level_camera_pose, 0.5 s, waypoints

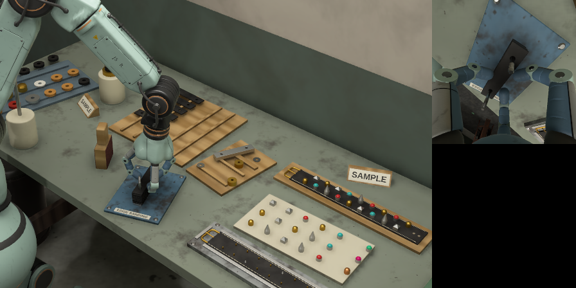R -137 1091 1362, -14 99 3, 94 15 -31, 34, tips 0 -27 133, 20 12 132, -21 12 132. Base. Camera 1133, 1 58 81, 100 -2 0
R466773591486599503594515469034t500500500i500500500m500500500 B500500500

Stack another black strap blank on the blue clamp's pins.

R466766591489599503595512469042t500498500i504502501m496502501
